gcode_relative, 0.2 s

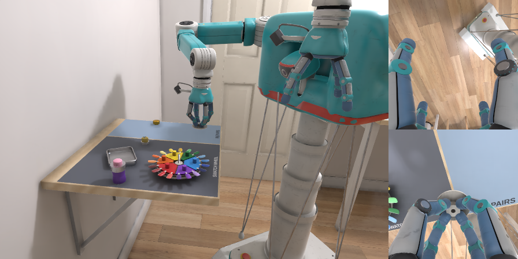R 387 -143 79, 0 -1 -100, -100 2 0, 14, tips 0 -14 123, 14 0 123, 0 13 123, -13 0 123. L 323 238 265, 0 0 -100, 0 -100 0, 126, tips 0 73 123, 73 0 123, 0 -73 123, -73 0 123. Base. Camera 750 584 383, -39 -84 -38, -91 41 3

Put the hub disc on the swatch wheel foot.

T1 G91 G1 X32.9 Y35.6 Z-0.1 A-0.1 B0.3 C9.2 S0.5
